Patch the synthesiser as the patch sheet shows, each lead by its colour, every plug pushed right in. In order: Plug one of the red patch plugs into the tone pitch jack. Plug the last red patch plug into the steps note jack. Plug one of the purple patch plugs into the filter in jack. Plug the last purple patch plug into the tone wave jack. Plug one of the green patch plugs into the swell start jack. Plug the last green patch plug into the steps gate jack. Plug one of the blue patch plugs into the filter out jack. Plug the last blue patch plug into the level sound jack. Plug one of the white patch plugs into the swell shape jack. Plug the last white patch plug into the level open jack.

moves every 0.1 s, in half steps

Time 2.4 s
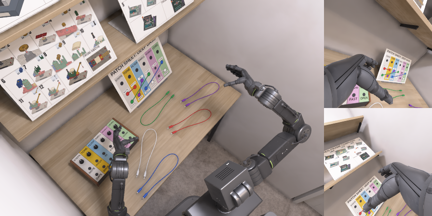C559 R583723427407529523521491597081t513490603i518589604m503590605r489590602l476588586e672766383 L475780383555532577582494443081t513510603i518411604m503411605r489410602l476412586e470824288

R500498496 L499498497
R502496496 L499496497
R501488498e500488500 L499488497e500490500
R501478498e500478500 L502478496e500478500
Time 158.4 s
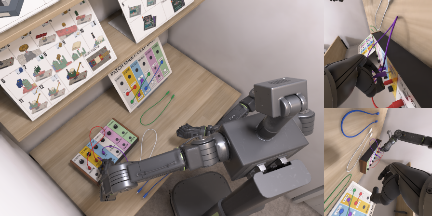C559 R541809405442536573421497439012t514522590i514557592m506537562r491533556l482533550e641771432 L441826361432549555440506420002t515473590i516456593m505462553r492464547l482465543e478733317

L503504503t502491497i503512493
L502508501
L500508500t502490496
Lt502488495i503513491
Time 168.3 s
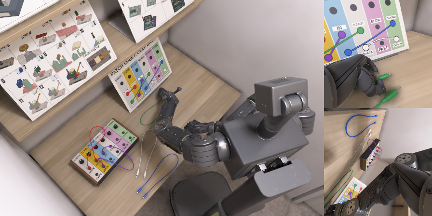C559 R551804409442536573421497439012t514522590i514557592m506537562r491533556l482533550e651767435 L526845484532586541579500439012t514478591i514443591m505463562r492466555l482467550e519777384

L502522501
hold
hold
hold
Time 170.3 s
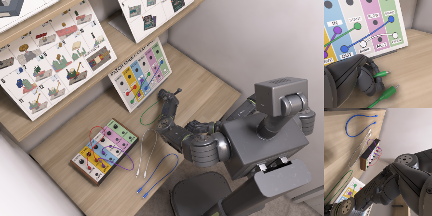C559 R551803409442536573421497439012t514522590i514557592m506537562r491533556l482533550e651767435 L527849484532586541579500439001t514471589i517452590m505463559r492466553l483467548e522778385

Lt502487493i501513493r500500498
Lt502485492i500515491m500500497r500500498l500500498
Lt503482489i498516489r500500498l500500498
Lt504480488i502519487m500500498r500500498
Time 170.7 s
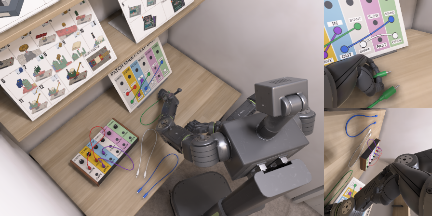C559 R551803409442536573421497439012t514522590i514557592m506537562r491533556l482533550e651767435 L527849484532586541579500439000t514471590i516452591m505463556r492466550l482466546e522778385

Lm500500498r500500498l500500498
Lm500500498r500499498
Lm500499498l500500498
hold
L501498498
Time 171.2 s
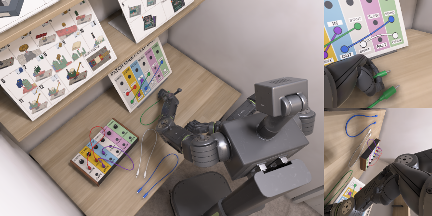C559 R551803409442536573421497439012t514522590i514557592m506537562r491533556l482533550e651767435 L527849484532586541579500439001t514471590i515453591m505462553r492465548l482466543e522778385

L501496498r499499499l500499499
L501488498t503482489i504517488
L503474499t502486493i503513492m500500499
L503456499t501491496i502509495r500499499l500499499
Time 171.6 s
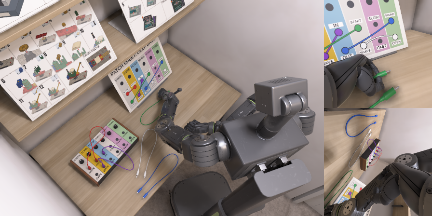C559 R551804409442536573421497439012t514522590i514557592m506537562r491533556l482533550e651767435 L527848484532586541579500439001t514471590i515453591m505462553r491464547l482465543e521778385

L501438498l500499500e461482490
L498424495e449476487
L490414487497504503500t502488493i501511493
L481412474491510507500t503486492i501513492
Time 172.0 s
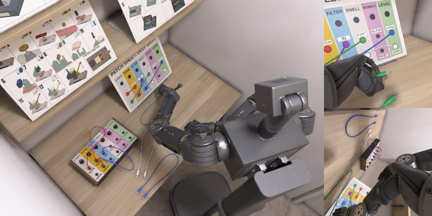C559 R551804409442536573421497439012t514522590i514557592m506537562r491533556l482533550e651767435 L526835483531586540579500438001t514471590i517453592m505462552r492464547l481464542e513775382

L468416458484516513500t503484490i501515490
L455420442479524519500t503482489i503516489m500500501
L444424428474528526500t503481488i504517487
L439428419472532529500t504480487i504518486
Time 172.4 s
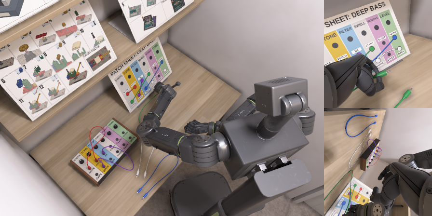C559 R551803409442536573421497439012t514522590i514557592m506537562r491533556l482533550e651767435 L519822474525593526570501429001t514471590i516453591m505462553r492464547l481464542e500767376

L434432415471534531500i504518487e421428455
L433438413471534533500
L432448410472534536500
L432460405470536539500
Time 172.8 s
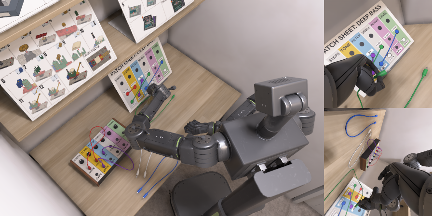C559 R551804409442536573421497439012t514522590i514557592m506537562r491533556l482533550e651767435 L507813459509599508556502417001t515471590i515453591m505462553r492464547l481464542e488756368

L431472401473538543500
L430482398475540544500
L429486396478540545500
L429488396480538546500
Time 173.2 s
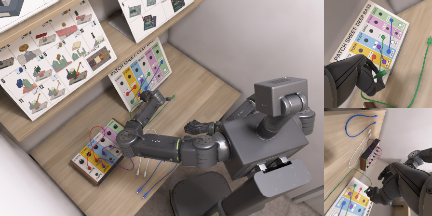C559 R551804409442536573421497439012t514522590i514557592m506537562r491533556l482533550e651767435 L495810442485599496536502407000t516471590i515453591m505462553r492464547l481464542e480748356

L429488396481538549500
L430490394485538550500
L430490394488538549500
L432490395491540551500
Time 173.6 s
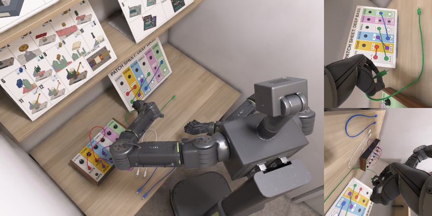C559 R551804409442536573421497439012t514522590i514557592m506537562r491533556l482533550e651767435 L483808427460591494517501401000t516471590i515453591m505462553r492464547l481464542e476741342

L432490395494538550500t501482489
L432490395498538551500
L431492392500538550500t501485492i503515490m500500499
L430490394503538549500t500490495i502511494
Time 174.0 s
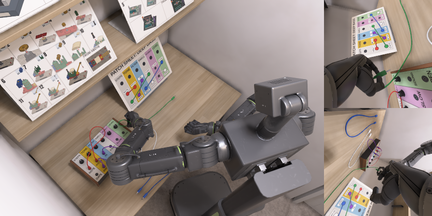C559 R551804409442536573421497439012t514522590i514557592m506537562r491533556l482533550e651767435 L471806410435576504495501400001t515471590i516453591m505462553r492464547l481464542e476732325

L433492393505538550500t501491496i502509495
L433494397507538549500
L435500403509536545500t501489495i500510494
L441510420510532537500t502487493i500512492
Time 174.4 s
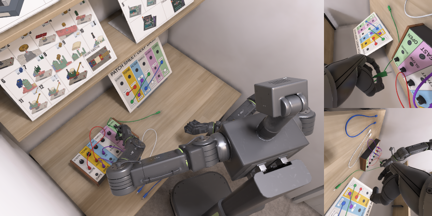C559 R551803409442536573421497439012t514522590i514557592m506537562r491533556l482533550e651767435 L459805394420555522474501403001t514471591i519453592m505462552r492464547l481464542e478723314

L446526442508524527500t502490495i499509495
L455542468506516518500
L461554490
L469554502t504490495i498509495
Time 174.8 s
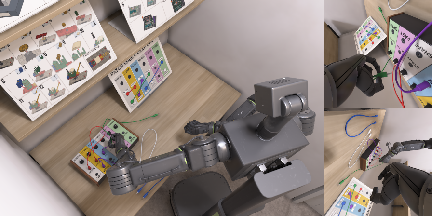C559 R550804409442536573421497439012t514522590i514557592m506537562r491533556l482533550e651767435 L449812388417544533463500407001t513471591i520453592m505462552r492464547l481464542e478724314

L478548506t504489494i498510494m500500501
L487534505499500502500t504487493i499512493
L495520502t504485491i502514491
Lt503485492i503513492
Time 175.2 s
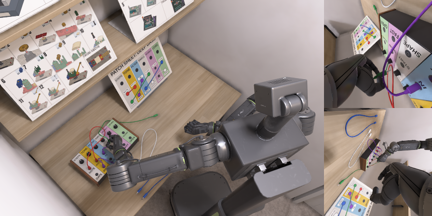C559 R551803409442536573421497439012t514522590i514557592m506537562r491533556l482533550e651767435 L446817388417543534463500407001t515471590i515453592m505462553r492464547l481464542e477730318

Lt502490495i502509495m500500499
Lt500490495
Li502510494
Li501510494
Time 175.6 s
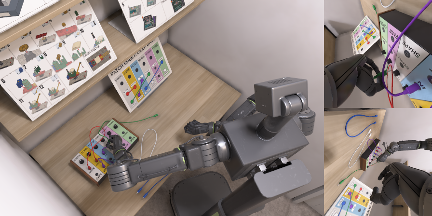C559 R551804409442536573421497439012t514522590i514557592m506537562r491533556l482533550e651767435 L446818388416544534463500407001t515471590i516453592m505462552r492464547l481464542e477730318

hold
hold
hold
L503500499502500501500
L501506498503500503500
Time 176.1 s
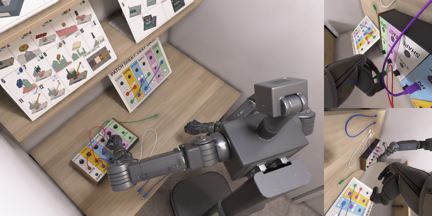C559 R551803409442536573421497439012t514522590i514557592m506537562r491533556l482533550e651767435 L446818388416543534463500407001t514471590i515453592m505462552r492464547l481464542e477730318

L501514498506500507500
L503524499509500510500
L505530498511500511500
L503528497507500509500
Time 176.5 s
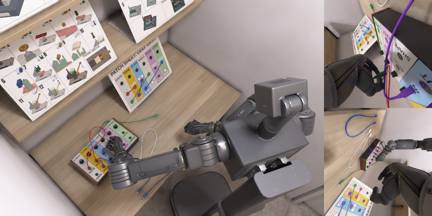C559 R551804409442536573421497439012t514522590i514557592m506537562r491533556l482533550e651767435 L446822388414537536463502407001t514471590i515453592m505462552r492464547l481464542e477735321

L503522497
hold
hold
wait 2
L502502501501500498500
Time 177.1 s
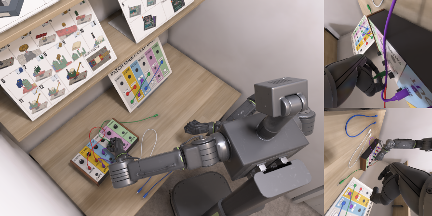C559 R551803409442536573421497439012t514522590i514557592m506537562r491533556l482533550e651767435 L446824388414536536463502407001t514471590i515453592m505462552r492464547l481464542e477738322

L502506501502500496500
L502510501e499508513
L502510501503500497500
L502510501
